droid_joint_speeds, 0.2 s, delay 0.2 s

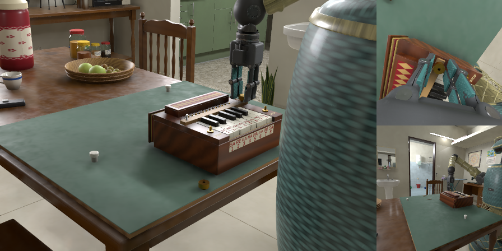R joints 154 51 24 131 113 63 135, 541 -294 146, 0 0 -100, -99 -13 0, 31. Torso joints 508. Base. Camera -169 682 508, 64 -68 -36, -72 -70 3

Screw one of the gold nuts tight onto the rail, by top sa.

[-0.15, 0.15, 0.22, 0.00, -0.10, 0.17, -1.90, 0.72, 0.000, 0.000, 0.000, 0.00]
